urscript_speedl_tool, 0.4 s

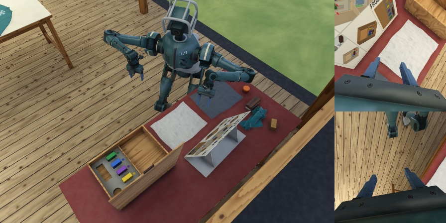R -264 1294 1198, 1 100 -1, 94 -1 -34, 76. L 195 1307 951, -21 86 -47, -92 -1 39, 55. Base. Camera 1485, -3 82 57, 100 3 0

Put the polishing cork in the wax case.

speedl(in_tool([0.000, 0.000, 0.000, 0.00, 0.00, 0.00]), a=5) # right
rq_move(78) # right
speedl(in_tool([-0.101, -0.139, -0.066, 0.32, 0.00, -0.54]), a=5) # left
rq_move(109) # left
set_base([0.000, 0.000, 0.000])
